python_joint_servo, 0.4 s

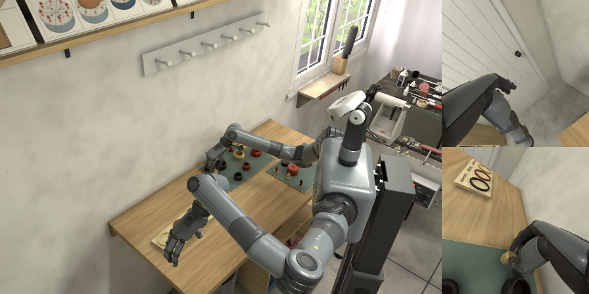R joints 15 34 3 87 55 -73 -36, 593 -384 935, 1 -1 -100, 82 58 0, 11, tips 17 33 123, 25 60 124, 6 61 124, -13 40 67. L joints 76 96 -59 113 -108 97 -92, 507 339 1230, 0 -1 -100, -56 -83 1, 96, tips 17 13 122, 29 -106 123, 6 -107 125, -18 -107 121. Torso joints 773. Camera 236 1043 2169, 18 -78 -60, -97 -24 2
right.servo_j([0.256, 0.600, 0.059, 1.521, 0.957, -1.271, -0.632])
right.gripper.move(0.011)
right.move_thumb(0.017, 0.033, 0.123)
right.move_index(0.025, 0.060, 0.124)
right.move_middle(0.006, 0.061, 0.124)
right.move_ring(-0.013, 0.040, 0.067)
left.servo_j([1.326, 1.670, -1.023, 1.964, -1.892, 1.699, -1.602])
left.gripper.move(0.096)
left.move_thumb(0.017, 0.013, 0.122)
left.move_index(0.029, -0.106, 0.123)
left.move_middle(0.006, -0.107, 0.125)
left.move_ring(-0.018, -0.107, 0.121)
torso.move(0.773)

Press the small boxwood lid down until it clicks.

right.servo_j([0.262, 0.588, 0.046, 1.473, 0.957, -1.240, -0.660])
right.gripper.move(0.000)
right.move_thumb(0.018, 0.039, 0.122)
right.move_index(0.025, 0.058, 0.124)
right.move_middle(0.006, 0.059, 0.124)
right.move_ring(-0.013, 0.040, 0.064)
left.servo_j([1.329, 1.655, -1.025, 1.953, -1.899, 1.705, -1.602])
